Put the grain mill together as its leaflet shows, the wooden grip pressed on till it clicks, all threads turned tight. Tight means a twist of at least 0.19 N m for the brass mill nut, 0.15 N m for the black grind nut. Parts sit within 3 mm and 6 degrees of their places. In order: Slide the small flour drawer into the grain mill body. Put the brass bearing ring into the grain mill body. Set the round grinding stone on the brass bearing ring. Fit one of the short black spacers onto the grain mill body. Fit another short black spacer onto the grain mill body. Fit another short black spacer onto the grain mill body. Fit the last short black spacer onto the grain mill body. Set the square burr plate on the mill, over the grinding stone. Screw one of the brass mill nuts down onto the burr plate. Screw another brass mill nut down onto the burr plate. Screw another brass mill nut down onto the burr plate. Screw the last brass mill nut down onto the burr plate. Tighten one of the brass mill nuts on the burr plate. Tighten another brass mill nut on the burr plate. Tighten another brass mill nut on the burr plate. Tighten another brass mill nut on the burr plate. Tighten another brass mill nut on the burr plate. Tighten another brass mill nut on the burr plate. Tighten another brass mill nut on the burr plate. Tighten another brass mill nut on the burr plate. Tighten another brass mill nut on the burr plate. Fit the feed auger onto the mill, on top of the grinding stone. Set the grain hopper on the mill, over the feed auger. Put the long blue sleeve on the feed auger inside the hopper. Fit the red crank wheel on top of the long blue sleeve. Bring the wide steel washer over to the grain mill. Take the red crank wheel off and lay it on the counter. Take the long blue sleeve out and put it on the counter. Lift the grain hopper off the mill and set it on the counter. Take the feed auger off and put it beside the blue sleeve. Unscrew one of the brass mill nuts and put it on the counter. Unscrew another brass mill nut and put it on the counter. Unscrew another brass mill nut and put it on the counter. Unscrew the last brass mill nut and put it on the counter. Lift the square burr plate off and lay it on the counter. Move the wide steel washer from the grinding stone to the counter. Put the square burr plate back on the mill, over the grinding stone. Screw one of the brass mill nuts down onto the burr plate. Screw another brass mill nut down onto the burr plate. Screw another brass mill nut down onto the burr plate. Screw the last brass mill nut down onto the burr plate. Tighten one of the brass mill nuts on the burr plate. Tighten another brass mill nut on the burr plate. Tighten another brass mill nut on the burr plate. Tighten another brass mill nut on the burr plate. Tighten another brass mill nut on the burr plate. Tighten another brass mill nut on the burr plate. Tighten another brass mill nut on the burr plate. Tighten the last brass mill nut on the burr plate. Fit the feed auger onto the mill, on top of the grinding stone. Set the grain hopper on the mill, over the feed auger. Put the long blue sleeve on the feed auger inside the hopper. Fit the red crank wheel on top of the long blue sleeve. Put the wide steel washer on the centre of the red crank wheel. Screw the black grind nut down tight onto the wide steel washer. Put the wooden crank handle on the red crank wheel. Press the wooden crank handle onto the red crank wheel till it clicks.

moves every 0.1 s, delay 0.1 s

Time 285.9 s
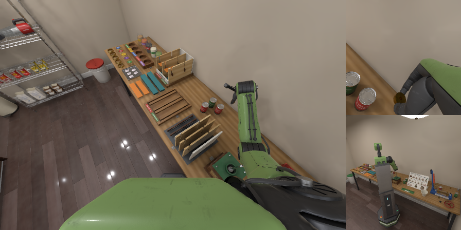C558 R600646367500600500568500573010t516528624i516561625m507545563r490543556e581617277 E500558

B459500500
B451500501
B444500501
B438500501
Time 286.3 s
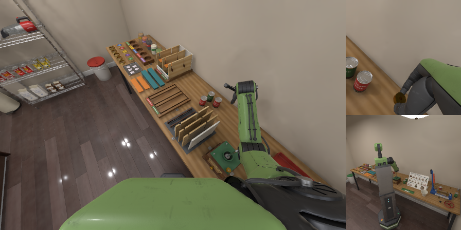C558 R600645367500600500568500573010t516528624i516561625m507545563r490543556e581617280 E500558

R500499498500500500500 B434500500
B431500500
B429500500
B428500500
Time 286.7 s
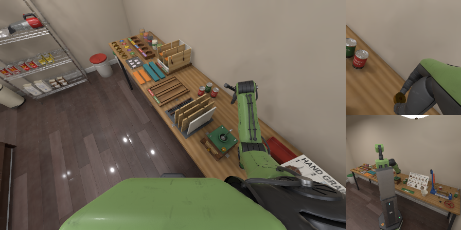C558 R600645367500600500568500573010t516528624i516561625m507545563r490543556e581617281 E500558

B429500500
B432500500
B436500500
B442500500
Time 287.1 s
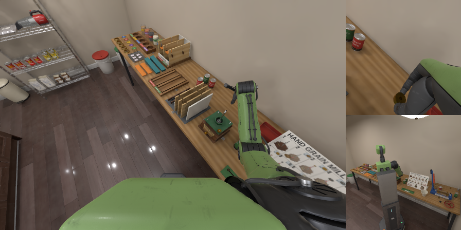C558 R600645367500600500568500573010t516528624i516561625m507545563r490543556e581617281 E500558

B448500500
B455500500
B464500500
B473500500
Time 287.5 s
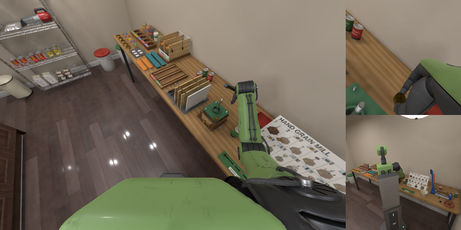C558 R600645367500600500568500573010t516528624i516561625m507545563r490543556e581617280 E500558

B483500500
B492500499
hold
hold
